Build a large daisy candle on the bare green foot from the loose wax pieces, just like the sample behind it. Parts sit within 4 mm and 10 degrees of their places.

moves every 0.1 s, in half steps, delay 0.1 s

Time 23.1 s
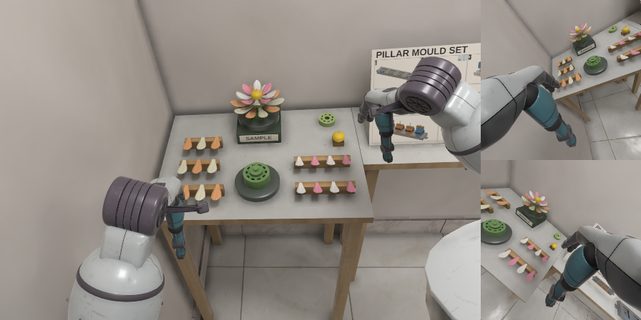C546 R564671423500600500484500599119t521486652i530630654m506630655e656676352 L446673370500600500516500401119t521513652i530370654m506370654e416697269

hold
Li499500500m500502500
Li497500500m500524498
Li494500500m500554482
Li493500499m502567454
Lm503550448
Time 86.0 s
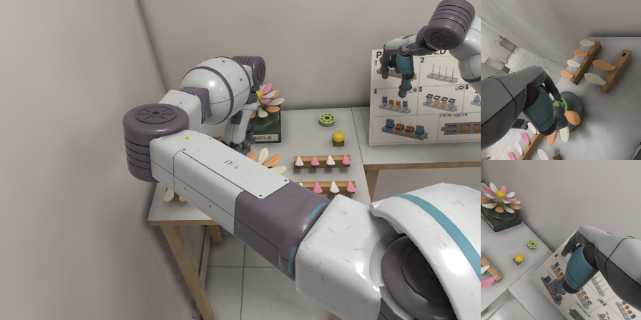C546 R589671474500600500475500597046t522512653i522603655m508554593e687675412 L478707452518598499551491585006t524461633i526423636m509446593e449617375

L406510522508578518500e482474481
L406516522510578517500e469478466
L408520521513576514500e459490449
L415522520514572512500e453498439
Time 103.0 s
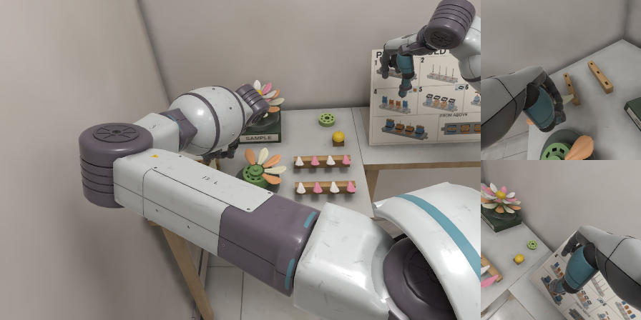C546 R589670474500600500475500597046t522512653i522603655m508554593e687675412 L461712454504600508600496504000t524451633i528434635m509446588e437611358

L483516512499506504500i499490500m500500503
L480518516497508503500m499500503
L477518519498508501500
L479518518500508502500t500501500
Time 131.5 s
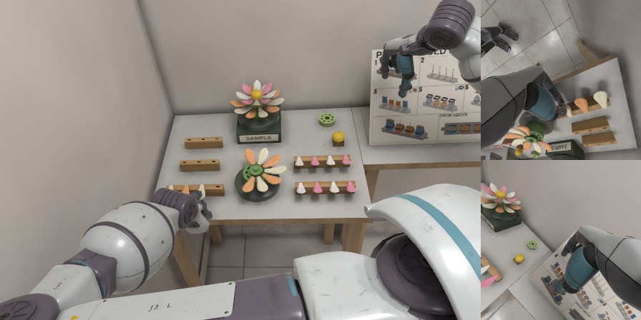C546 R589671474500600500475500597046t522512653i522603655m508554593e687675412 L445719422505534594482408534000t522453653i524429655m509446592e419619286

Lt500497499i500503499
Lt501493497i501506497m500500497
Lt501490496i501510496m500501496
hold
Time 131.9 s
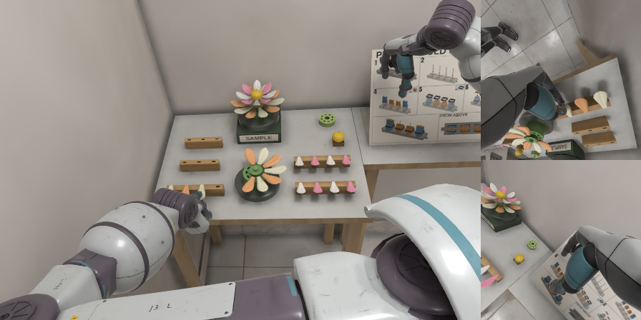C546 R589671474500600500475500597046t522512653i522603655m508554593e687675412 L445719422505534594482408534000t522451653i524430654m509446591e419619286

L500498500m500500496
L500494500m500500496
L500486500m500500496
L502476500m500500496
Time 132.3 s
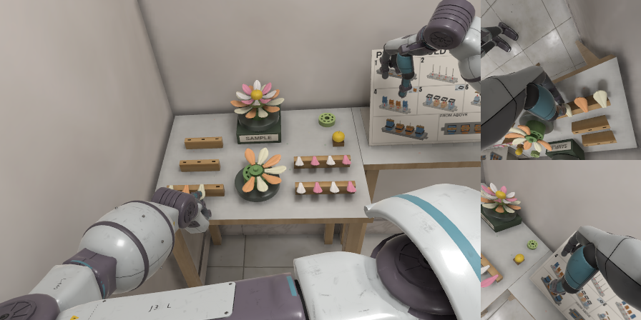C546 R589671474500600500475500597046t522512653i522603655m508554593e687675412 L445719422505534594482408534000t522451653i524430654m509446586e419618286

L512458503500504500500
L521444507500512502500m500500496
L534440514498528501500
L545448519498542500500m500499497
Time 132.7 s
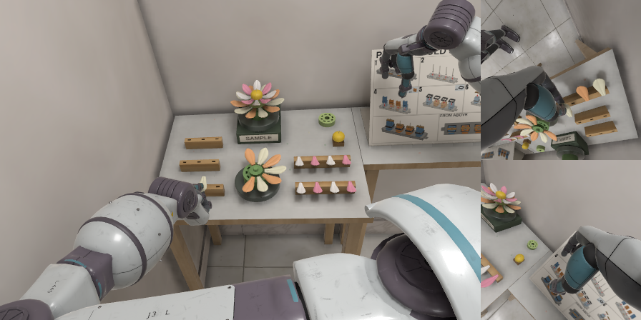C546 R589670474500600500475500597046t522512653i522603655m508554593e687675412 L448709423511534593485408536000t522451653i524430654m509446582e420617284

L546468522498552500500
L540486522498560500500
L538498522498566500500
L541504525498572501500e499504572
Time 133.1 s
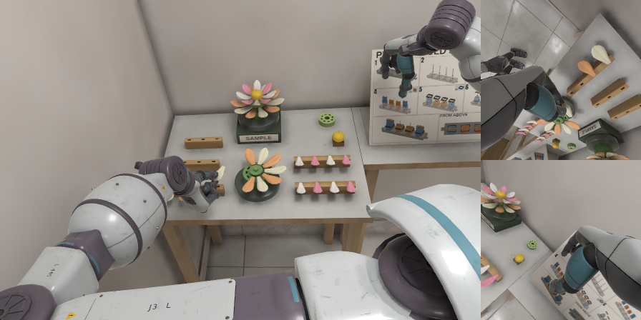C546 R589671474500600500475500597046t522512653i522603655m508554593e687675412 L460703427551537578503409541000t522451653i524430654m509445580e419617291

L539510524498566501500e501504579
L532514522500552502500m500499499e504508569
L522518512500534502500e505508548
L511516505500516500500
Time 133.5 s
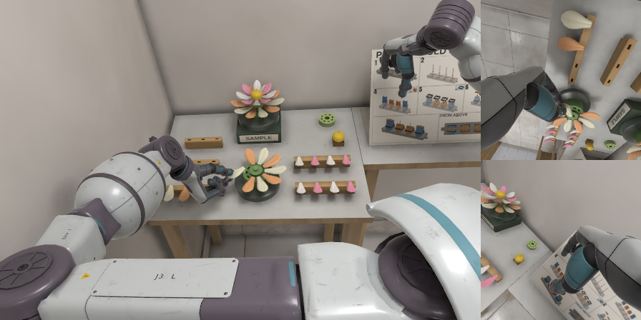C546 R589671474500600500475500597046t522512653i522603655m508554593e687675412 L468706430575538554519409538000t522451653i524430654m509444579e419618303

L504510501500506500500
hold
hold
hold
hold
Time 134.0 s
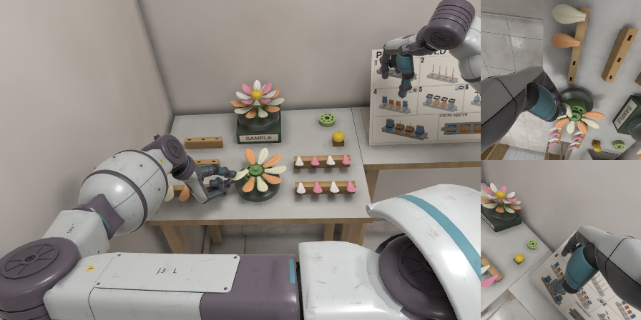C546 R589670474500600500475500597046t522512653i522603655m508554593e687675412 L469707430578538550521410537000t522451653i524430654m509444579e420619307

hold
hold
hold
L500504500500498502500
L500510500498498501500
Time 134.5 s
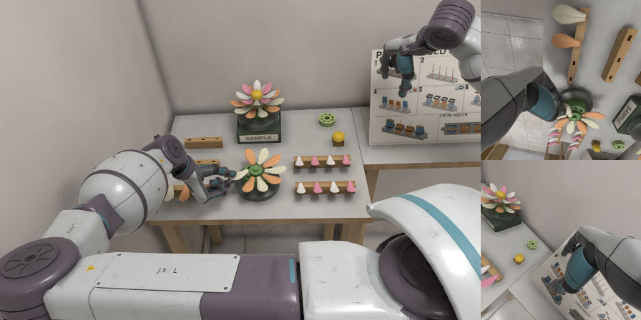C546 R589670474500600500475500597046t522512653i522603655m508554593e687675412 L469708430577539550521410537000t522451653i524430654m509444579e420619307

L502510500498498501500
L502508500498498501500
L500506500
L500506500
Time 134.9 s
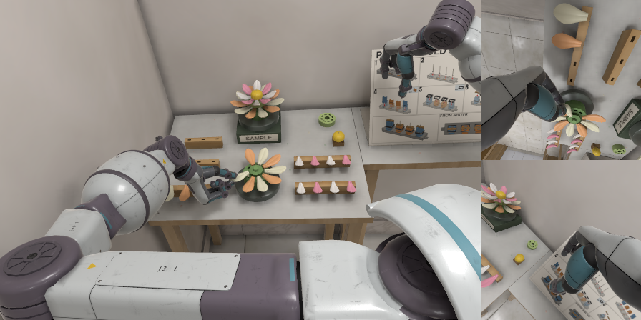C546 R589671474500600500475500597046t522512653i522603655m508554593e687675412 L469710430576540551521410539000t522451653i524430654m509444579e420619308

hold
L502502500
L502502500500500502500
L502502500497500503500
